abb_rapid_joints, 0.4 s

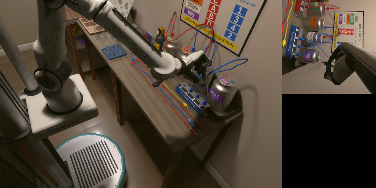R joints 39 13 119 -61 -46 1, 660 -302 309, 65 -50 -57, 67 73 13, 2, tips 24 49 154, 26 80 156, 9 64 89, -14 61 79, -31 60 72. Torso joints 595. Base. Camera 69 -696 866, 36 59 -72, 87 -50 2
MoveAbsJ [38.6,12.5,119.0,-61.1,-45.9,1.5], vmax, fine, tool0;
g_MoveTo 1.8;
Set_thumb [24.2,49.2,153.5];
Set_index [25.8,80.4,156.2];
Set_middle [9.1,64.3,88.7];
Set_ring [-14.2,61.3,79.5];
Set_little [-31.3,59.6,72.2];
Set_torso [595.0];
Set_base [0.0,0.0,0.0];

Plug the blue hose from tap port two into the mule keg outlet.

MoveAbsJ [36.4,26.7,100.3,-61.1,-47.7,-6.6], vmax, fine, tool0;
g_MoveTo 0.0;
Set_thumb [26.6,65.7,145.9];
Set_index [28.8,64.4,147.4];
Set_middle [9.1,64.0,89.2];
Set_ring [-14.7,61.3,79.4];
Set_little [-30.7,59.6,72.2];
